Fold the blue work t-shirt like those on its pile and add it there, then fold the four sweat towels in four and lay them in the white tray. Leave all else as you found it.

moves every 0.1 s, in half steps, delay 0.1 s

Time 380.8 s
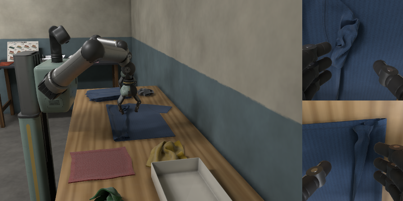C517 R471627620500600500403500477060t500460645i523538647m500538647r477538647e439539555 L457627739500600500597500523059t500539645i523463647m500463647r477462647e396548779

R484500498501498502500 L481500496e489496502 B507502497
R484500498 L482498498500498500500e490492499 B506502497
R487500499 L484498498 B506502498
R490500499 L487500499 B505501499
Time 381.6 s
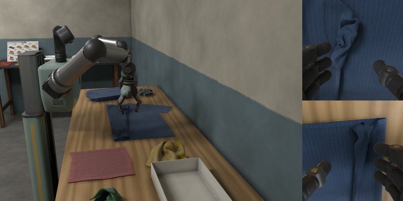C517 R471628620499600500403499478060t500460645i523538647m500538647r477538647e441538554 L457627740500600500597500523059t500539645i523463647m500463647r477462647e398549783

L497500499
hold
hold
R494506502501500497500i500501500m500501500r500501500 L495506496501500497500
R489512502t500496500i500504500m500504500r500504500 L491512494t500504500i500496500m500496500r500497500e492498503
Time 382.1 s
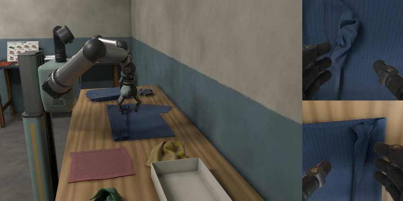C517 R471628620499600500403499478060t500460645i523538647m500538647r477538647e441538554 L457627740500600500597500523059t500539645i523463647m500463647r477462647e398549783

R483518504501500494500t500493500i500508500m500508500r500508500 L489518490501500494500t500508500i500492500m500492500r500493500e492500503
R481524503502500492500t500491500i500509500m500509500r500509500 L488524489502500492500t500511500i500490500m500490500r500490500
R477532505502500492500 L484532486502500489500t500512500i500489500m500489500r500489500
R475538509503500491500 L483538485503500486500t500510500i500491500m500491500r500491500
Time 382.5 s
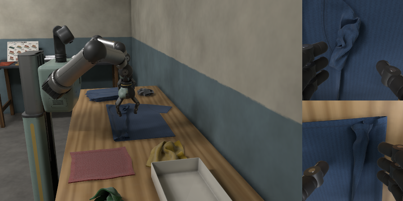C517 R468632621504600501403504478072t500455645i523544647m500544647r477544647e442540553 L455631738504600501597495523071t500545646i523456647m500456647r477456647e397550784

R476542506502500489500 L481542486503500486500
R479542504502500489500 L485542488503500486500
R482542505502498489500 L486542490501500487500
R483544504502498489500 L489542490501500487500
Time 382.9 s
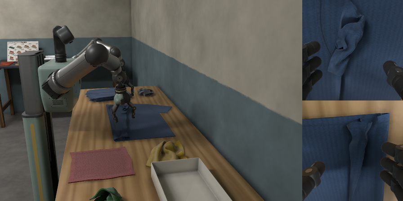C517 R464640623511599502403511478078t500451645i523547647m500547647r477547647e444543553 L452640735515599504596485522089t500554646i523448647m500448647r477448647e395555787

R488544503502500489500e513514506 L491542494503498486500e503512508
R491542501503500491500e514516507 L492542495503498486500
R494542499503500493500e517522508 L494542499
R497544499e520526509 L497542499e515526505
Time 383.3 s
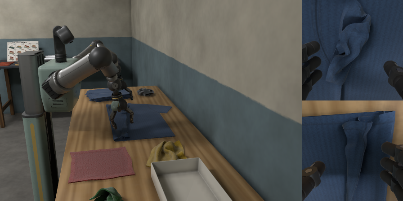C517 R462650624519598504405520478079t500451645i523548647m500547647r477548647e448547555 L451649734524597506594475523089t500554646i523447647m500447647r477448647e396559788

R500540500 L500538500e513528506
R499532498 L497532499e509528506
R496524498 L496522498e508522505
R497516499 L497514499e506516501
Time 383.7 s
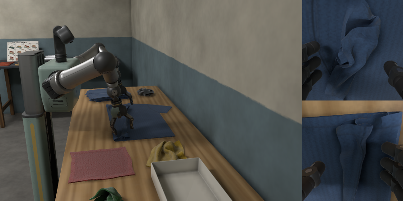C517 R462658624520598505405521478079t500451645i523548647m500547647r477548647e451552556 L451658734525597506594474523089t500555646i523447647m500447647r477448647e398564789

L497508499e503510501
hold
R497500499
L500500500
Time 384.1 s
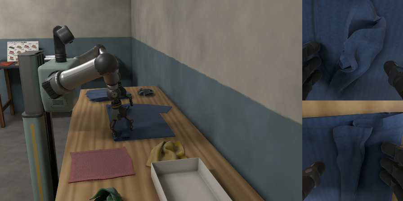C517 R462660624520598505405521478079t500451645i523548647m500547647r477548647e452553557 L451660734525597506594474523089t500555646i523447647m500447647r477448647e399567790

hold
hold
hold
R504500500 L503500501
R510500501 L511500502
